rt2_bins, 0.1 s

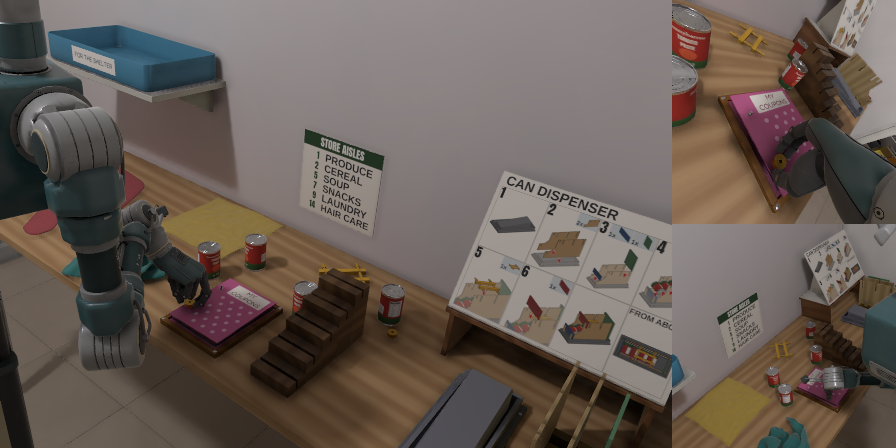R 324 2 50, 0 1 -100, 67 -75 -1, 23, tips 14 29 124, 24 67 125, 5 67 125, -10 41 56, -22 41 51. Base. Camera -227 -974 861, 63 62 -47, 73 -68 10

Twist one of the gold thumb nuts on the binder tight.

0 128 128 128 128 128 162 187 128 127 128 128 128 128 128 128 128 128 128 130 128 128 128 128 128 128
